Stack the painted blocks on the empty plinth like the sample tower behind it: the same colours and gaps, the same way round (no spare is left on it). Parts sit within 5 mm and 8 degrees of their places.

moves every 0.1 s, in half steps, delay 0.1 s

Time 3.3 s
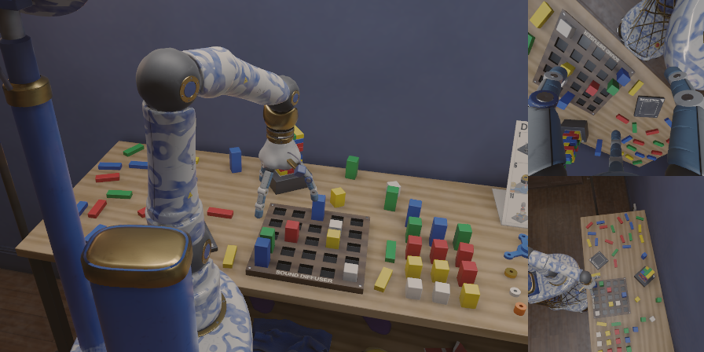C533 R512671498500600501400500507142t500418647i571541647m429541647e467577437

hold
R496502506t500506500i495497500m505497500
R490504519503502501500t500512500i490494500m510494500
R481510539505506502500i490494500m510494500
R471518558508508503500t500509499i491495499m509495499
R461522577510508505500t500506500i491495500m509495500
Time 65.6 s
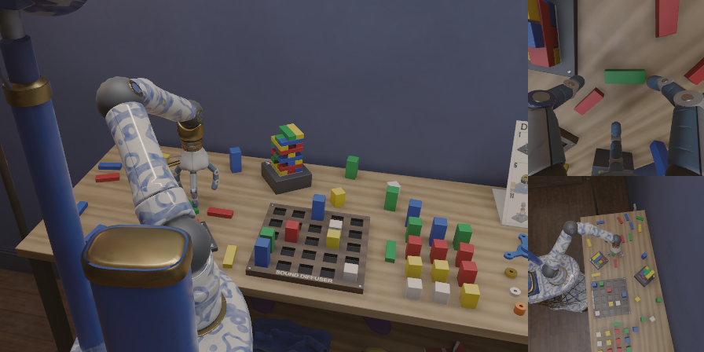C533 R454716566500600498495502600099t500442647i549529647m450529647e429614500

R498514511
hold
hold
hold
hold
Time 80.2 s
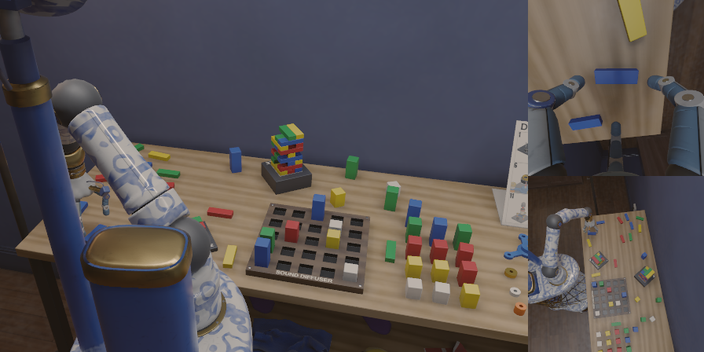C533 R381719536501600500421500439099t500442647i550529647m450529647e413607480

hold
R503498501
hold
hold
R502508499
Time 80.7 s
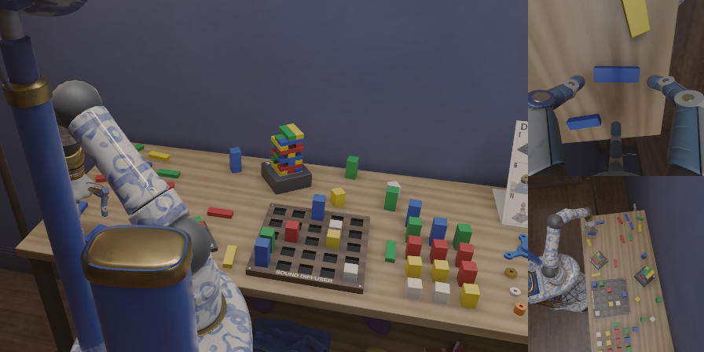C533 R380720536500600500422500438099t500442647i550529647m450529647e413608481

R502520499500502500500t500503500i498499500m502499500
R500528500t500505500i496498500m504498500
R500530500
R500526500i496498500m504498500
R500516500i496497500m504497500
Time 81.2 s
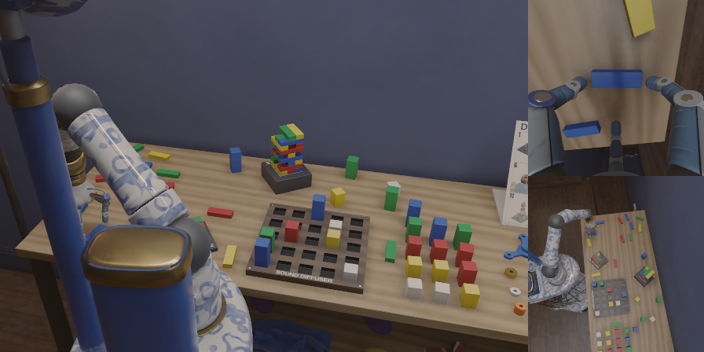C533 R380725536500600500421500439093t500446647i547528647m453527647e412610483

R500508500t500501500m504498500
Rt500502500i497498500
Rt500503500
Rt500500499m502499500
R502498499t500503499i494496499m506496499
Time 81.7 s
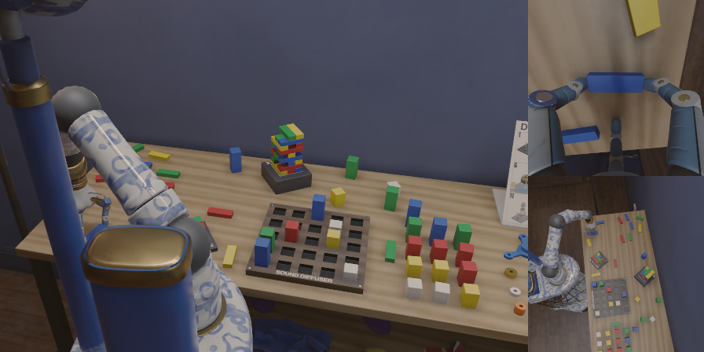C533 R380728536500600500421500439085t500448647i544526647m457525647e411611483

R502488499
R504478499t500505500i493495499m506496499
R517472500500506500500t500506500m504498500e508480486
R537468503500514500500t500505500i497496500m501499500
R562464504500522500500t500503500i498495500m499501500
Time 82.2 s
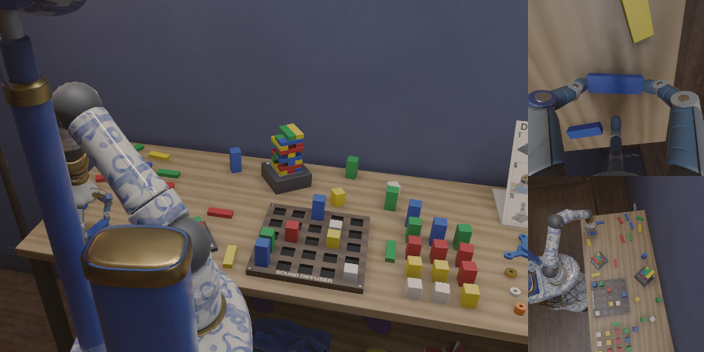C533 R382724536500600500420500440078t500449646i541526646m464521646e413609482

R581462505500528500500i499495500
R592464506500530500500t500502500i499496500m498501501
R592468506497530499500m498501501
R594470505497532499500t500502500e537472490
R593472503499532498500i498497500e534474487
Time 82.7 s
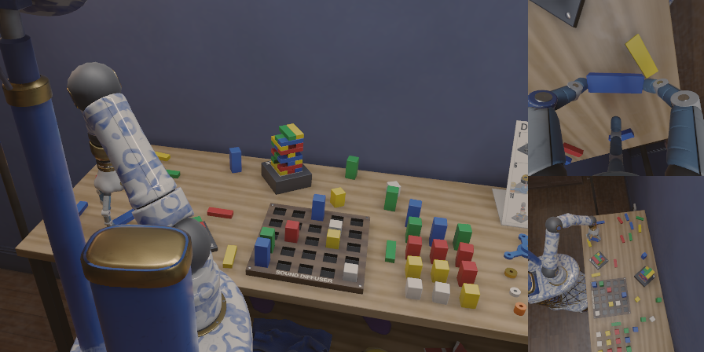C533 R403714538499600500407499462080t500448646i542525647m462522646e424598479

R596474504499532498500e536476493
R596476506499532498500t500502500e537478497
R595478507499532498500m499501500e535482497
R596480504499532498500e533484498
R588486505499530498500i498498500e529490502
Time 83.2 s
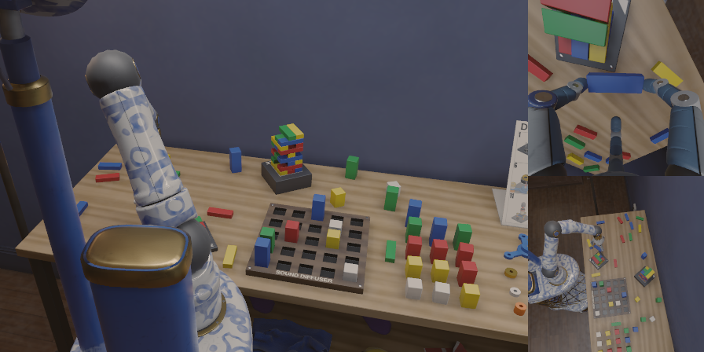C533 R432707539500600500400500496081t500448647i542525647m461522647e434591477

R577490505500526500500e521494505
R553498504500518500500e513498506
R530506501499510498500
Ri498497500
hold
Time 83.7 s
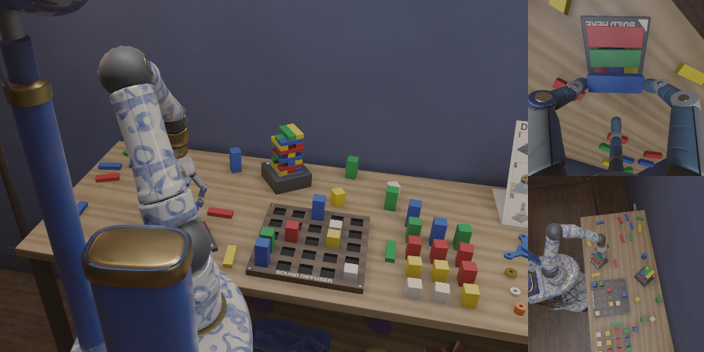C533 R447706540500600500401500514082t500448647i542526647m461523647e440590479

R500500500
hold
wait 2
R498506501500498500500
R498516501
R500524500500498500500
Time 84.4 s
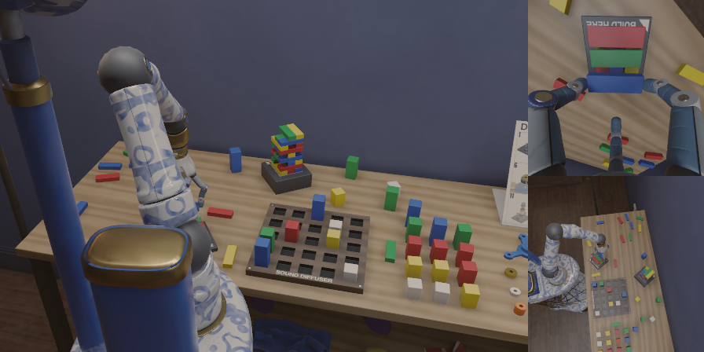C533 R447706540500600500401500513082t500448647i542525647m461523647e440590479

R501526497i499498500
R501522497t500501500i500499500
R501516497t500499500i501500500
Rt500498500i501501500m499501500
Rt500497500i502501500m498501500
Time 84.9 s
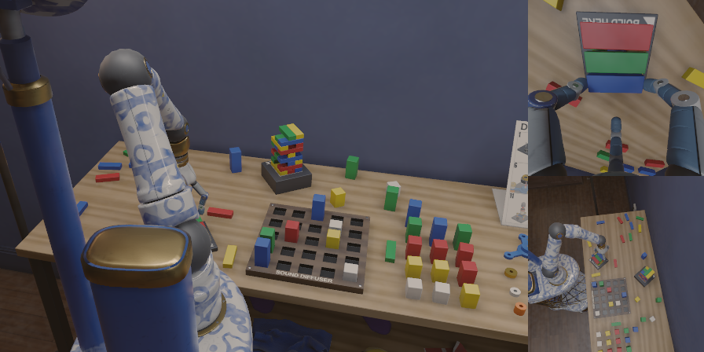C533 R447713540500600500401500512082t500448647i543526647m461523647e439593483

Rt500497500i502501500m497502500
Rt500495500i505503500m493504500
Ri506503500m491505500
Rt500498500i505502500m492504500
hold
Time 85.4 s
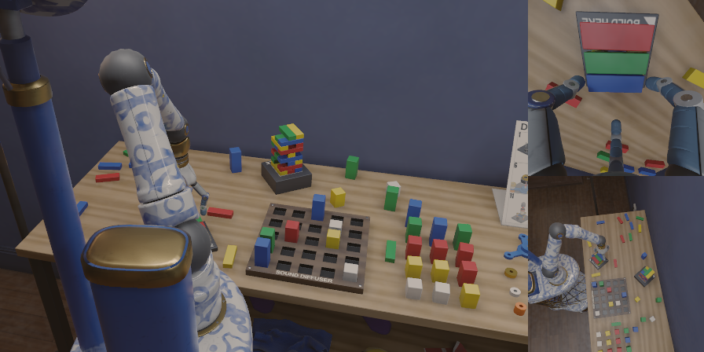C533 R448713540500600500401500512096t500442647i548529647m453527647e439593483

hold
R499490498
R497476499
R485464495500504500500
R466460489500510500500
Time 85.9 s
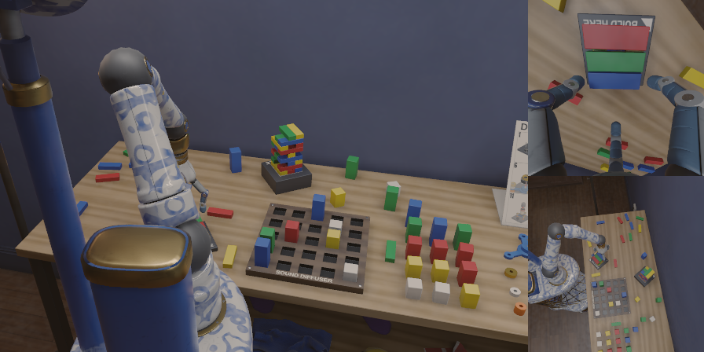C533 R447710539500600500401500512099t500442647i550529647m450529647e439592481

R440470482500518500500
R418488476500524500500
R408504473500526500500e456506474
R406516472500526500500
R408528473500526500500
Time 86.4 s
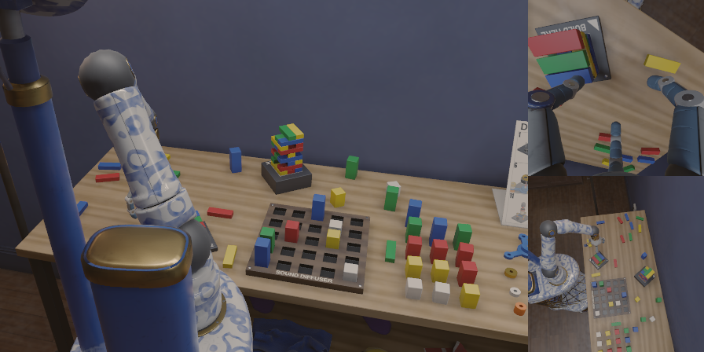C533 R427706533500600500405500532099t500442647i550529647m450529647e433589472

R414538475500526500500
R426546479501522502500
R442550483501516502500
R466540489501510502500
R485528495
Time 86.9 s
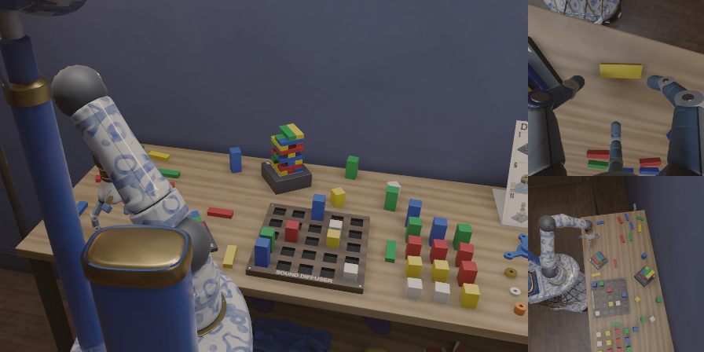C533 R407717527500600500414500550099t500442647i550529647m450529647e420596471

R497514499
R500504500
R500500500500500500500
hold
hold
R503508501
